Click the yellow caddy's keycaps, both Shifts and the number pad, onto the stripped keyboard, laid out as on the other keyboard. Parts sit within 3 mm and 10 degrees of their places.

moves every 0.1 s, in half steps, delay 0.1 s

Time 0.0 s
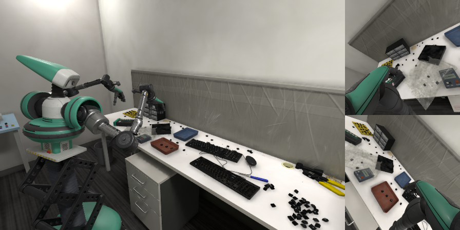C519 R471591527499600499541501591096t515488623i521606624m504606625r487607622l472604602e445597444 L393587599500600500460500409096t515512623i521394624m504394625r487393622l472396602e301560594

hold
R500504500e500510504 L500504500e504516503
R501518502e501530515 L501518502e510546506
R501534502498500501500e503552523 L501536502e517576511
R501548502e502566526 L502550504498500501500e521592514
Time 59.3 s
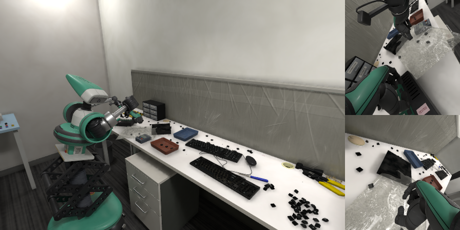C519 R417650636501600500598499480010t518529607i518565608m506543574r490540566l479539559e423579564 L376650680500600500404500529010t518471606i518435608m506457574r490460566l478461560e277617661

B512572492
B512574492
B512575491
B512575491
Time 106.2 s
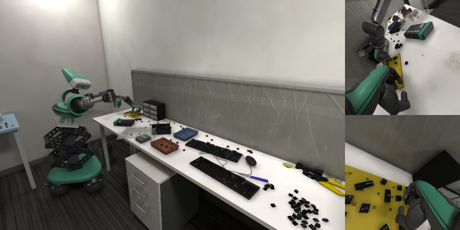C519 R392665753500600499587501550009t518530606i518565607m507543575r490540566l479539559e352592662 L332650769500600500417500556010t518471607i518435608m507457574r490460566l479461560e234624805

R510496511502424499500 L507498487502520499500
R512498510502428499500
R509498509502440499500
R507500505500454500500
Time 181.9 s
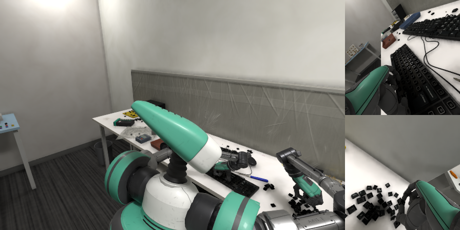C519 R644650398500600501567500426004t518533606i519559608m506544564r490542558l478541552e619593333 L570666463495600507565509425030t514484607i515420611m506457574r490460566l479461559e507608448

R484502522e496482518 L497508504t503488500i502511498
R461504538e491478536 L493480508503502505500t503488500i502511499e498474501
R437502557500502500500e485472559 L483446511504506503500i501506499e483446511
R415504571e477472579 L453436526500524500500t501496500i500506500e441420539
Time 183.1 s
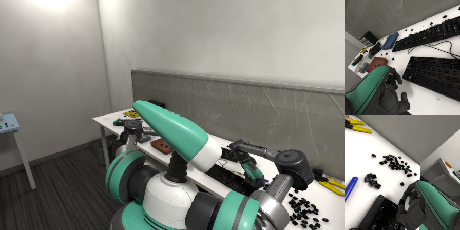C519 R602659435501600500564500423004t518533606i519559608m506544564r490542558l478541552e601587375 L530651486500600500496500400011t517472606i518436608m506457574r490460566l479461559e443592465

R462524531504500498500 L398492555500556500500t500502502i499497502m500500501r500500501l500500501
R484514513 L420494541500542500500t500504502m500500502
R496504505502500499500 L447496529503528501500t500502501
R500500500 L474500515503514501500
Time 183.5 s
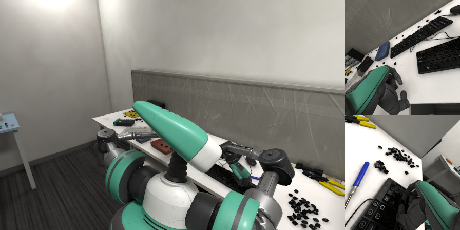C519 R592664442502600502563500423004t518533606i519559608m506544564r490542558l478541552e594591383 L508650497501600499458500409009t517470606i518436608m506456574r490460566l479461560e415600453

hold
L498500501
hold
hold
R501504502
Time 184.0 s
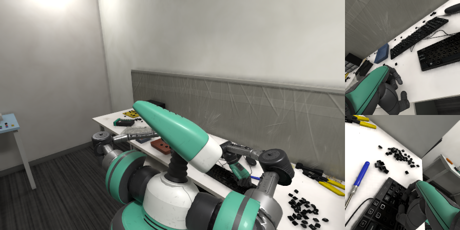C519 R592664442502600502563500423004t518533606i519559608m506544564r490542558l478541552e594591383 L505650499500600501452501412009t518470607i518436608m506456574r490460566l479461560e411601451

R501512506497498499500
R499516507
R500514504
R500508500
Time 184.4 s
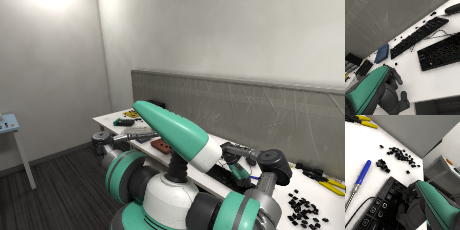C519 R592666443503600501564499423004t518533606i519559608m506544564r490542558l478541552e593592385 L505650499500600501452501412009t518470607i518436608m506456574r490460566l479461560e411601451

hold
hold
hold
R498496501
R498494501
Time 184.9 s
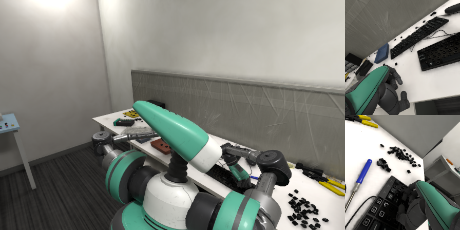C519 R592667443503600501564499423004t518533606i519559608m506544564r490542558l478541552e593593385 L505650499500600501452501412009t518470607i518436608m506456574r490460566l479461560e411601451

R498498501
R498504501
hold
hold
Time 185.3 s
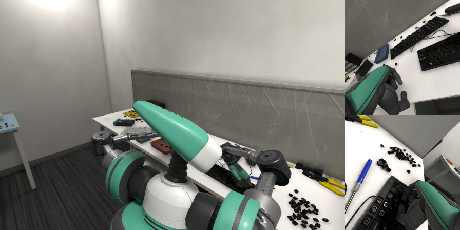C519 R592667444503600501564499423004t518533606i519559608m506544564r490542558l478541552e593593385 L505650499500600501452501412009t518470607i518436608m506456574r490460566l479461560e411601451

hold
R501496497
R503494496
R502496499
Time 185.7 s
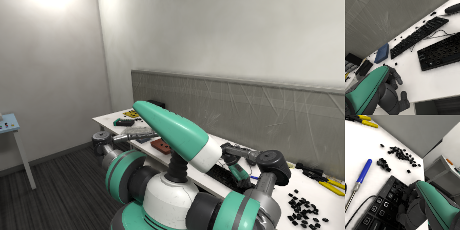C519 R592667444503600501564499423004t518533606i519559608m506544564r490542558l478541552e593593385 L505650499500600501452501412009t518470607i518436608m506456574r490460566l479461560e411601451

R500502500
hold
hold
hold
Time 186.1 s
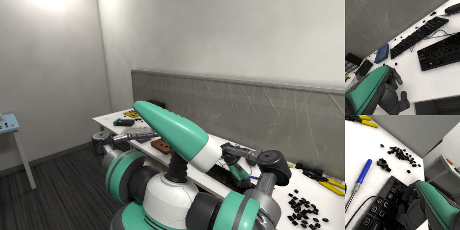C519 R592667444503600501564499423004t518533606i519559608m506544564r490542558l478541552e593593385 L505650499500600501452501412009t518470607i518436608m506456574r490460566l479461560e411601451

Ri500497499
Rt500501500i500499500
Rt500499500i500501500
Rt500498500
Ri500502499
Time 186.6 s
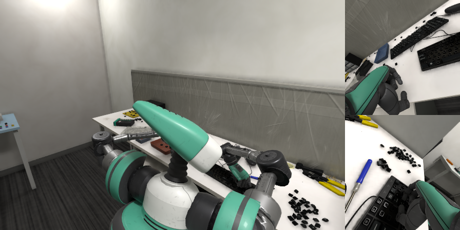C519 R592667444503600501564499423005t518532607i518560608m506544564r490542558l478541552e593593385 L505650499500600501452501412009t518470607i518436608m506456574r490460566l479461560e411601451

Rt500497500i500502500
Rt500497500i500503500
Rt500498500i500503500m500499503r500500502l500500502
Rm500500506r500500504l500499504
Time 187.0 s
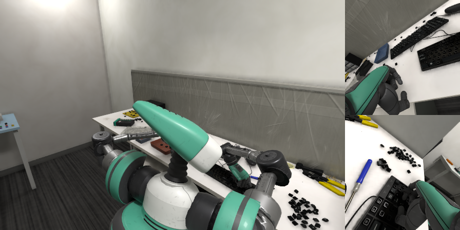C519 R592667444503600501564499423010t518529606i518563608m506544564r490542558l478541552e593593385 L505650499500600501452501412009t518470607i518436608m506456574r490460566l479461560e411601451

Ri499501500m500500506r500499503l500499503
Rm500500506
Rm500499505r500500502l500500502
Rr500500502
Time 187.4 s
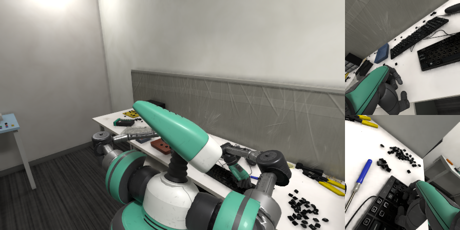C519 R592667444503600501564499423010t518529606i518564608m506544571r490541561l478540555e593593385 L505650499500600501452501412009t518470607i518436608m506456574r490460566l479461560e411601451

R500498500m500500502
R501488497499500498500r500500502l500500502
R504480494496500497500r500500502
R510484488486500494500
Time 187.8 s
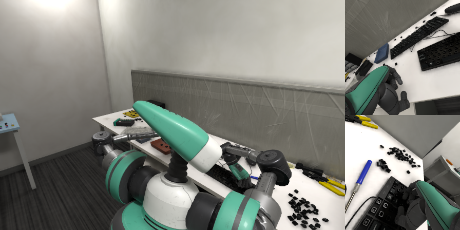C519 R592666443503600501564499423010t518529606i518564608m506543574r490541563l478540558e593592385 L505650499500600501452501412009t518470607i518436608m506456574r490460566l479461560e411601451

R513494482479500490500r500500502l501500501
R511506486485500492500r500499501l501499501
R505512493493500495500r500499501
R502520499
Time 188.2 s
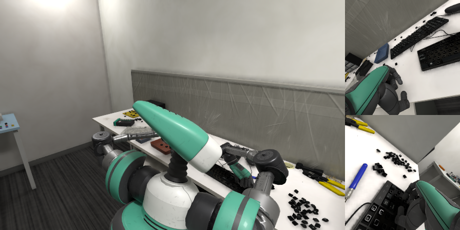C519 R595665440509599490564487424010t518529606i518564608m506543574r490541566l479539559e591593387 L505650499500600501452501412009t518470607i518436608m506456574r490460566l479461560e411601451

R500524500
R500532500t500500501
R500540500e493516508
R501538497
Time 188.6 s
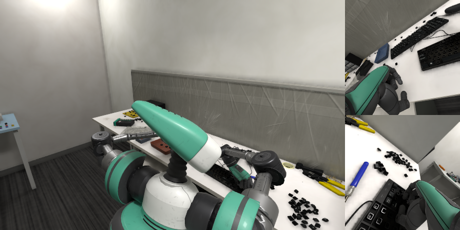C519 R595668441510599490564486424007t517532602i518564608m506543574r490540566l479539560e590595388 L504649499500600501452501412009t518470607i518436608m506456574r490460566l479461560e411601451

Rt500496506
Rt500494507
Rt500493508
R504532494t500492509
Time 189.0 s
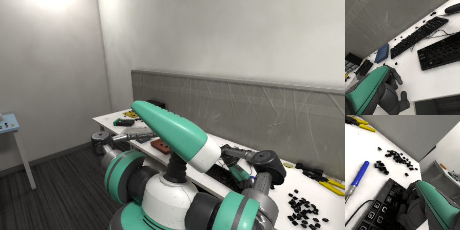C519 R594668441509599492564488424006t517533602i518564608m506543574r490540566l479539560e590594388 L504650499500600501452501412009t518470607i518436608m506456574r490460566l479461560e411601451

R504518494t500491509
R502500495t500490510
R499472498496494500500
R490448503498484501500t500491507
R478446509499458503500t500494503
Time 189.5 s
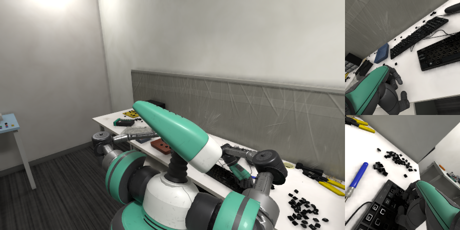C519 R595666440508599490564487424009t517530607i518564608m506543574r490540566l479539560e591593387 L505650499500600501452501412009t518470607i518436608m506456574r490460566l479461560e411602451

R467462515500432504500t500503497e503450480
R462476517502420508500t500506495e510454475 L499500498
R461480520502418508500t500506495e514458470
R461482520502418508500e520466465
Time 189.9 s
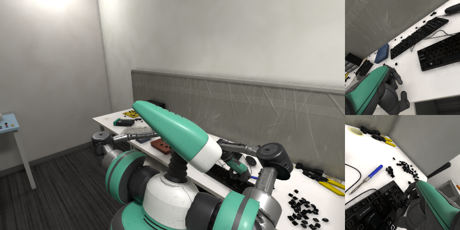C519 R590657443508599493587490452014t517525610i518564608m506543574r490540566l479539560e592584383 L505649499500600501452501412009t518470607i518436608m506456574r490460566l479461560e411601451

R461484520502418508500e522472464
R462482522505418509500e526476460
R461486520503418510500e532486457
R461486520501418506500e527490461
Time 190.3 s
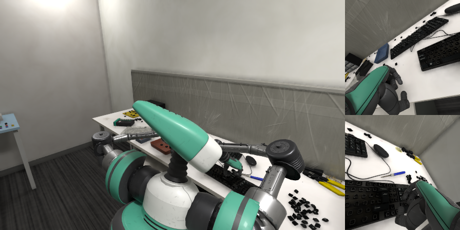C519 R580654448503600499598497517010t517529607i518564608m506543574r490540566l479539560e596577375 L505650499500600501452501412009t518470607i518436608m506456574r490460566l479461560e411601451

R461490520501418502500
R462490522503418501500
R462490522501418502500e528508468
R461494520500418500500e523510475
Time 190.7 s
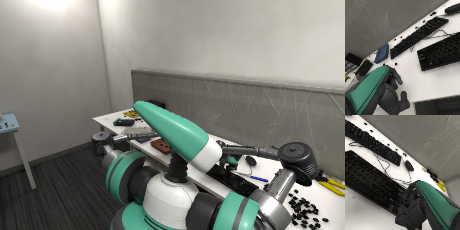C519 R572651453500600500571500570010t517529607i518564608m506543574r490540566l479539560e602577368 L505649499500600501452501412009t518470607i518436608m506456574r490460566l479461560e411602451

R462494522502418499500e520516481
R462500522500418500500e518520486
R466498522501420502500
R472494519501436502500
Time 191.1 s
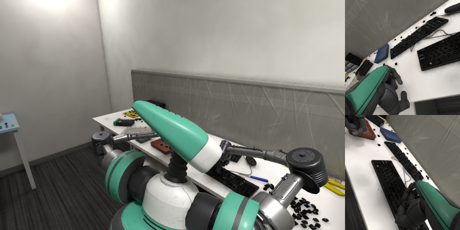C519 R564650457501600500526500597010t517529607i518564608m506543574r490540566l479539560e606580364 L505650499500600501452501412009t518470607i518436608m506456574r490460566l479461560e411601451

R481496512501456502500
R490498507501478502500
R496500502501492502500
R500500500
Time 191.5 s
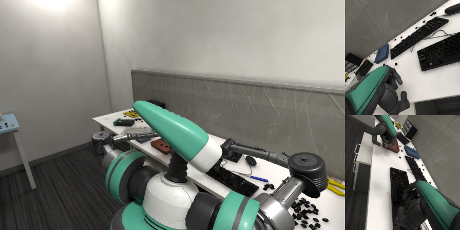C519 R559649460500600500484500599010t517529607i518564608m506543574r490540566l479539560e607584365 L505649499500600501452501412009t518470607i518436608m506456574r490460566l479461560e411601451

hold
hold
hold
B500501500
B500503500
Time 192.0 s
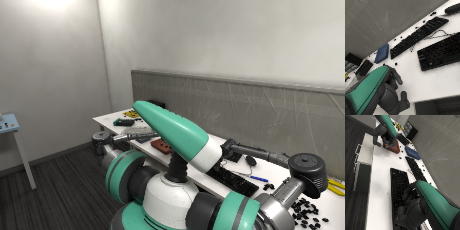C519 R558649460500600501483499598010t517529607i518564608m506543574r490540566l479539560e607584365 L505650499500600501452501412009t518470607i518436608m506456574r490460566l479461560e411601451

B501506499
B502510499
B502514499
B503517498
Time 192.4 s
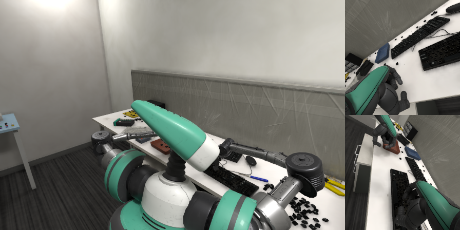C519 R557649461499600501483499599010t517529607i518564608m506543574r490540566l479539560e606584366 L504649500500600501452501412009t518470607i518436608m506456574r490460566l479461560e410601453

B503520498
B504524498
B504527497
B505530496
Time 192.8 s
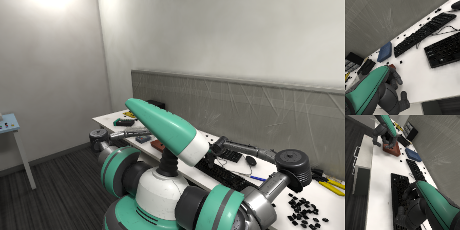C519 R551649468499600501484499599010t517529607i518564608m506543574r490540566l479539560e600584371 L498649507500600501452501412009t518470607i518436608m506456574r490460566l479461560e404601459

B505533496
B506537497
B506540496
B507543496
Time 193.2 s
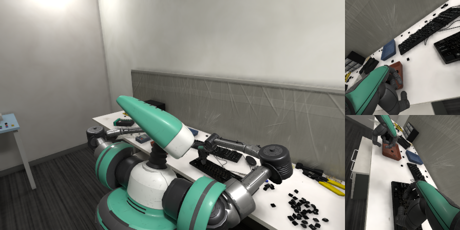C519 R542649478499600501485499599010t517529607i518564608m506543574r490540566l479539560e590584380 L489649518500600501451501413009t518470607i518436608m506456574r490460566l479461560e396601470

B507545495
B508548495
B508551495
B509553495
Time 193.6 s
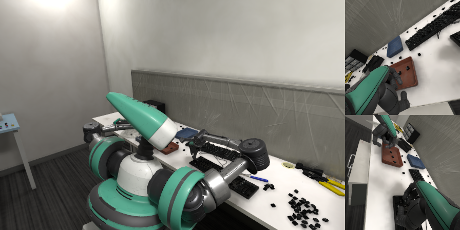C519 R530649491499600501486499599010t517529607i518564608m506543574r490540566l479539560e577584392 L477649532500600501449501414009t518470607i518436608m506456574r490460566l479461560e384601485

B509556494
B510558493
B510561493
B510563494
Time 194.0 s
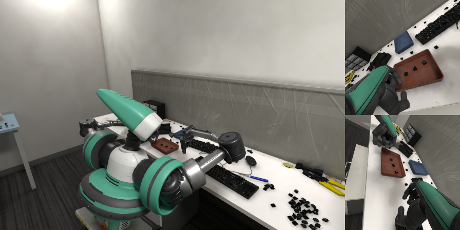C519 R515649508500600501488499599010t517529607i518564608m506543574r490540566l479539560e561584408 L464649549500600501448501415009t518470607i518436608m506456574r490460566l479461560e370601504

B510565494
B511566493
B511568493
B511570493
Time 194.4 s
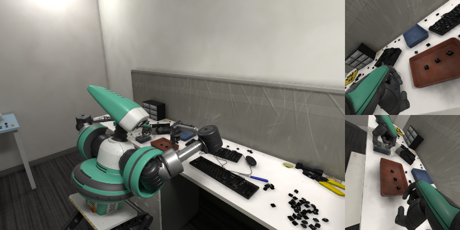C519 R501649524500600501490499599010t517529607i518564608m506543574r490540566l479539560e543584426 L450649567500600501446501416009t518470607i518436608m506456574r490460566l479461560e353601525

B511572493
B512573492
B512574492
B513575492
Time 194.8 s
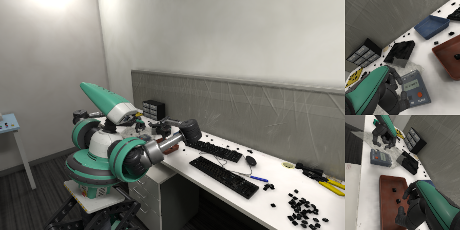C519 R483649546500600501492499600010t517529607i518564608m506543574r490540566l479539560e523584446 L433649589500600501445501417009t518470607i518436608m506456574r490460566l479461560e336601550

B513576492
B513576492
B512577492
B512577492
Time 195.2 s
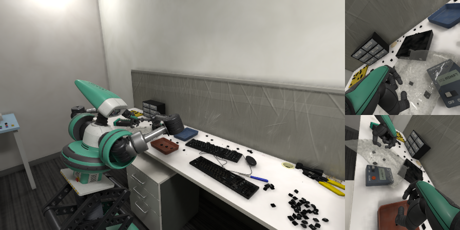C519 R465649569500600501494499600010t517529607i518564608m506543574r490540566l479539560e503584469 L416650614500600501443501418009t518470607i518436608m506456574r490460566l479461560e318601577

B512578492
B513578492
B513578492
B513578492
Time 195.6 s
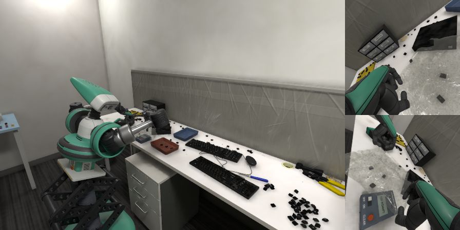C519 R445649596500600501497499600010t517529607i518564608m506543574r490540566l479539560e482584492 L397649642500600501441501420009t518470607i518436608m506456574r490460566l479461560e300601604

B513577492
B512577492
B512576492
B512575492
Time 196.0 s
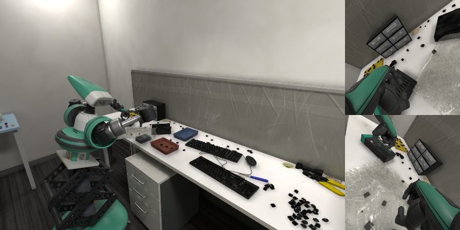C519 R430649618500600501499499600010t517529607i518564608m506543574r490540566l479539560e463584516 L383650665500600501439501421009t518470607i518436608m506456574r490460566l479461560e283601632

B512574492
B512573493
B512572493
B512571493
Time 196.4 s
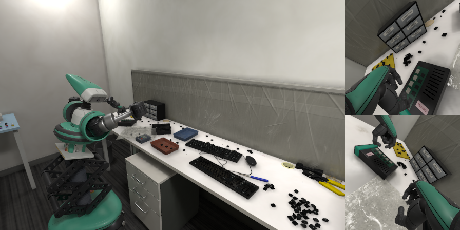C519 R413649642500600501501499600010t517529607i518564608m506543574r490540566l479539560e444584539 L368650690500600501437501422009t518470607i518436608m506456574r490460566l479461560e267601660

B511569492
B511567493
B511565493
B510564494
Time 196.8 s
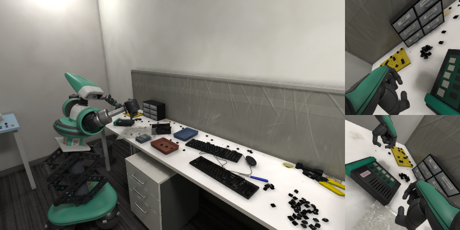C519 R397649667500600501503499600010t517529607i518564608m506543574r490540566l479539560e427584561 L353650716500600501435501424009t518470607i518436608m506456574r490460566l479461560e253601685

B510562494
B509559494
B509557494
B509554494
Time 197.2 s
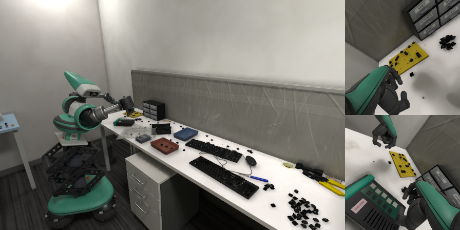C519 R385649687500600500505500600010t517529607i518564608m506543574r490540566l479539560e413584581 L341650737500600500434500425009t518470607i518436608m506456574r490460566l479461560e241601709

B509552494
B508549495
B507547496
B507543496
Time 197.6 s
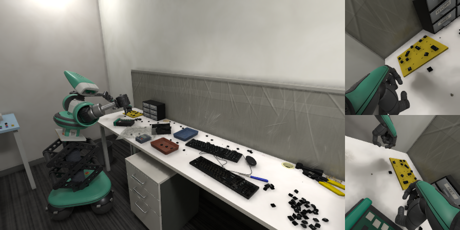C519 R375649705500600500507500600010t517529607i518564608m506543574r490540566l479539560e401584598 L332650755500600500433500426009t518470607i518436608m506456574r490460566l479461560e231601729

B506540495
B506538496
B505535496
B505531497
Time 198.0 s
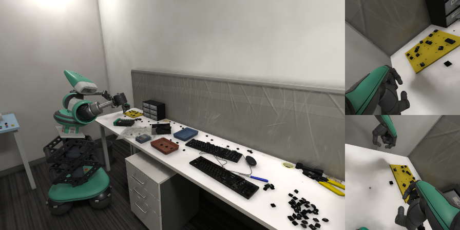C519 R367649718500600501508499600010t517529607i518564608m506543574r490540566l479539560e391584611 L325650769500600501432501427009t518470607i518436608m506456574r490460566l479461560e223601744

B505528497
B504525498
B503522498
B503518498
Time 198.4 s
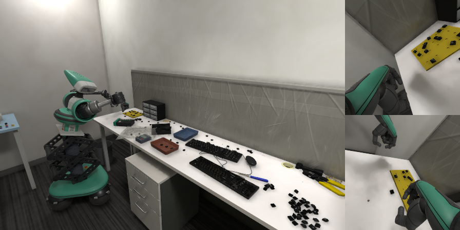C519 R362650727500600500509500600010t517529607i518564608m506543574r490540566l479539560e385584621 L320650779500600500431500427009t518470607i518436608m506456574r490460566l479461560e218601755

B503515498
B502511499
B501508499
hold
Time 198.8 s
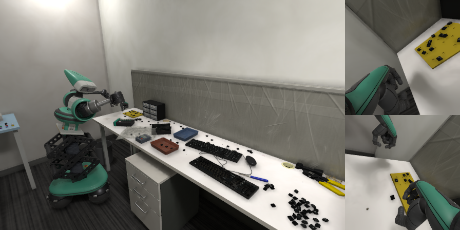C519 R359649732500600500509500600010t517529607i518564608m506543574r490540566l479539560e382584626 L318650784500600500431500428009t518470607i518436608m506456574r490460566l479461560e215601761

hold
hold
hold
hold
